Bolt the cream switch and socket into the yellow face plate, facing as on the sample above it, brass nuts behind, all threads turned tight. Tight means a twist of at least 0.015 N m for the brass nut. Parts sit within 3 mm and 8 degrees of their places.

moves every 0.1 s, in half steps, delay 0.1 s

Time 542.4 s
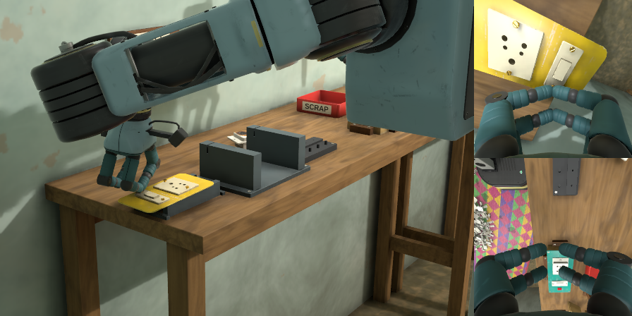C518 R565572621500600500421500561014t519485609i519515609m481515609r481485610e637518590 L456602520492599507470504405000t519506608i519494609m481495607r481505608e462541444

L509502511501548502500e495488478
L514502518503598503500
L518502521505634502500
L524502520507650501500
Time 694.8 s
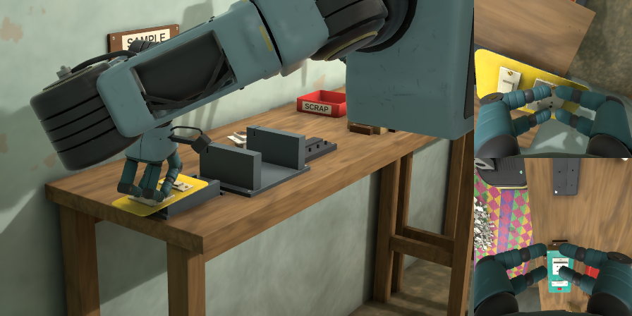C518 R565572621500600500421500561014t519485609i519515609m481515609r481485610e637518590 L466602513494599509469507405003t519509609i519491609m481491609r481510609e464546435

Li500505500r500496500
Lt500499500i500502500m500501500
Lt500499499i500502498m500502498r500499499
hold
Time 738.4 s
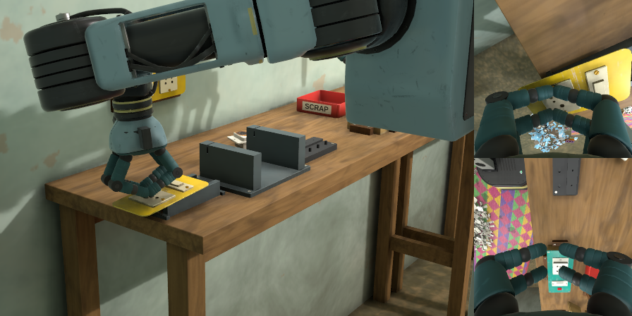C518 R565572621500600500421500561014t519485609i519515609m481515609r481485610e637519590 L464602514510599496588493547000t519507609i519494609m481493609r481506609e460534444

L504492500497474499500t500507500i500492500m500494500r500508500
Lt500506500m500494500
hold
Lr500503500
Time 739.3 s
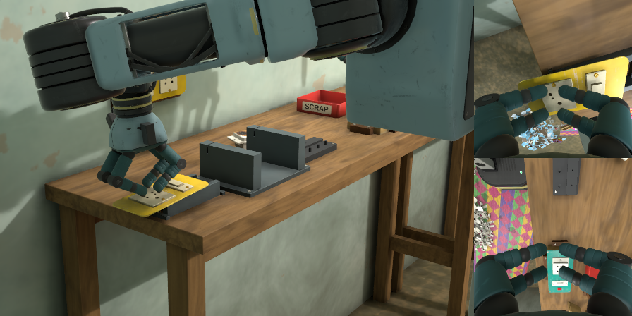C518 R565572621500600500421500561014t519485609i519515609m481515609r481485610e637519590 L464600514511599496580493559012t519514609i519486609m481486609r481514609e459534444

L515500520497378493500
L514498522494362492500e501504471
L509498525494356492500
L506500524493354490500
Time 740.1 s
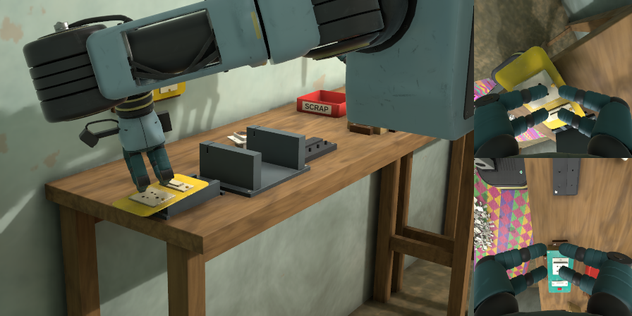C518 R565572621500600500421500561014t519485609i519515609m481515609r481485610e637518590 L465600521514598512449497586012t519514609i519486609m481486609r481514609e460536442

L484502514494352492500
L481500511493352490500
L481502506493354490500e499498478
L481502502493354490500e500500480
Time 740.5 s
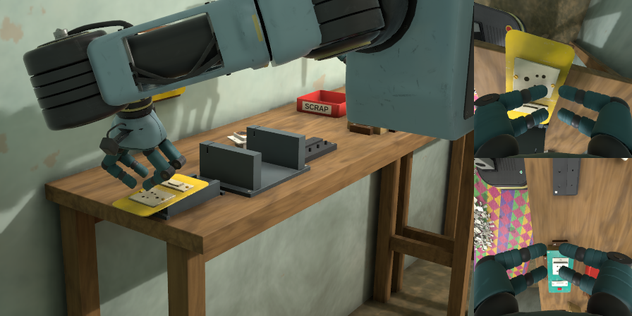C518 R565572621500600500421500561014t519485609i519515609m481515609r481485610e637518590 L462600523506598517401504512012t519514609i519486609m481486609r481514609e460538441

L481502497492354492500
L482502493492354492500
L484504488494352492500
L487504486494358492500
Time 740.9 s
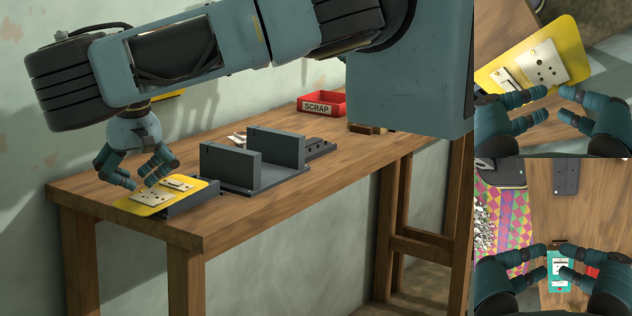C518 R565572621500600500421500561014t519485609i519515609m481515609r481485610e637518590 L459600522498599515417507444012t519514609i519486609m481486609r481514609e461539441

L492508486495386493500
L496512491496422495500
L498510496497456499500
L502508499
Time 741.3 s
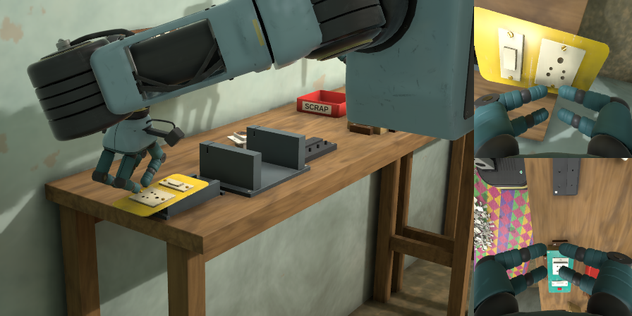C518 R565572621500600500421500561014t519485609i519515609m481515609r481485610e637518590 L457601520494599510466507406012t519514609i519486609m481486609r481514609e461541442

L503504501500492500500
hold
hold
hold
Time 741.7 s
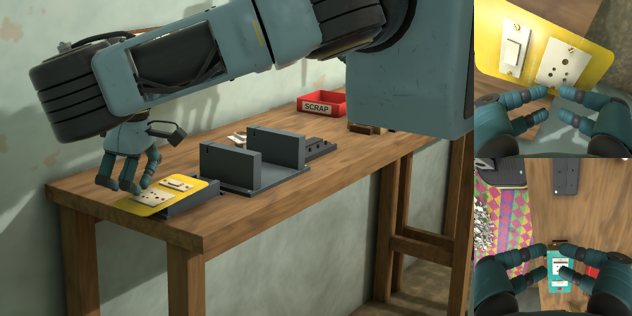C518 R565572621500600500421500561014t519485609i519515609m481515609r481485610e637518590 L457602520494599510470507405012t519514609i519486609m481486609r481514609e462541442

L504502500t500495500i500505500m500505500r500495500
hold
Lt500495500i500505500r500495500
Lt500495500i500505500m500505500r500495500
Lt500495500i500505500m500505500r500495500
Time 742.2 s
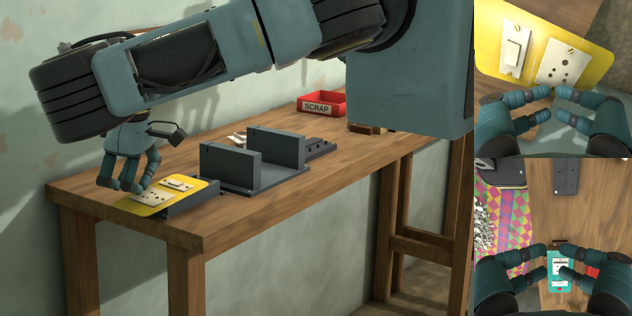C518 R565572621500600500421500561014t519485609i519515609m481515609r481485610e637518590 L457602520494599510469507405003t519509609i519490609m481491609r481510609e462541442

Li500505500m500505500r500495500
Lt500497498i500505497m500504497r500495497
Lt500493494i500511491m500510491r500489491
Lt500489490i500516485m500516485r500484485
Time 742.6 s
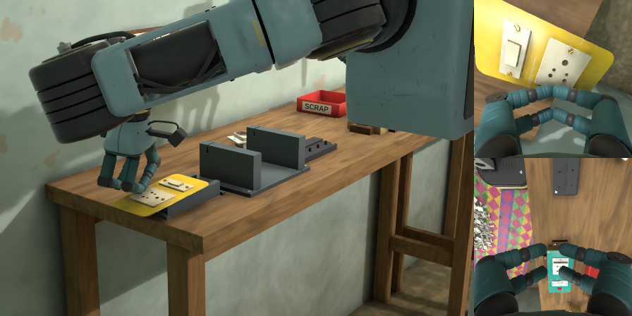C518 R565572621500600500421500561014t519485609i519515609m481515609r481485610e637518590 L457602520494599510469507405000t519506609i519494609m481494609r481506609e462541442

Lt500488490i500517484m500517485r500483484
Lm500516486r500484485
hold
L505502502
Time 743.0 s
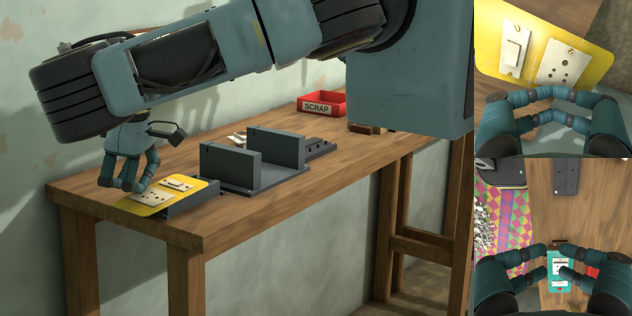C518 R565572621500600500421500561014t519485609i519515609m481515609r481485610e637518590 L457602520494599510469507405000t519505609i519494609m481495608r481505608e462541442

hold
L506504504
hold
hold
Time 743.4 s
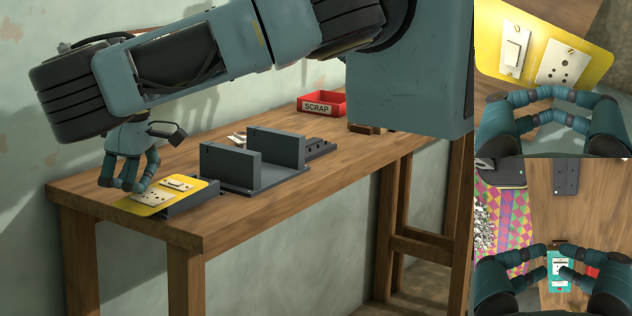C518 R565572621500600500421500561014t519485609i519515609m481515609r481485610e637518590 L457602520494599510469507405000t519505609i519494609m481495608r481505608e462541442

L509504511502548504500
L514502518503596507500
L518502521506634508500e494482476
L524502520507650510500
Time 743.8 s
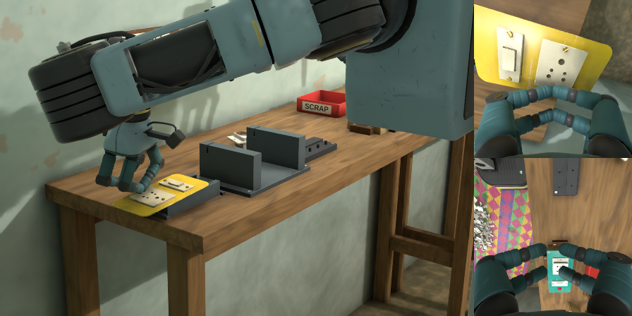C518 R565572621500600500421500561014t519485609i519515609m481515609r481485610e637518590 L458602522496599513435507424000t519505609i519494609m481495608r481505608e461540442

L527502517508656509500
L529502511508658509500
L531502506508658509500
L531502502508658509500
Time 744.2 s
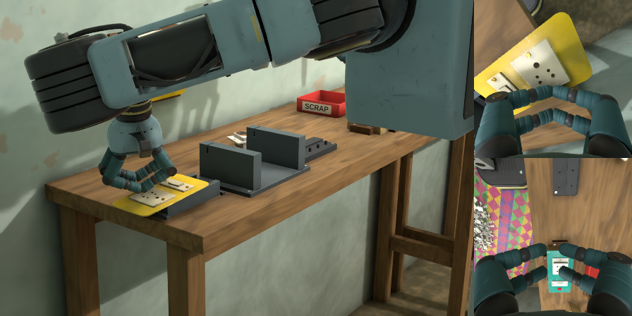C518 R565572621500600500421500561014t519485609i519515609m481515609r481485610e637518590 L461601523505598517400505501000t519506609i519494609m481495608r481505608e461538442

L529502496508656509500
L526504491507656510500
L525504487507658510500
L521504482507658510500
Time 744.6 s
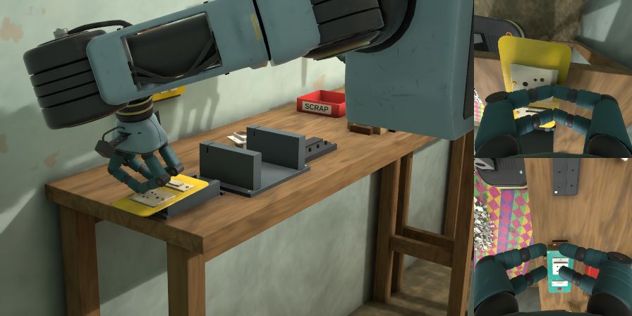C518 R565572621500600500421500561014t519485609i519515609m481515609r481485610e637518590 L465601522512598514428499569000t519506609i519494609m481495608r481505608e460537442

L515504480508658508500
L511504480508658508500
L505504481506658508500e495484489
L500504480506660508500
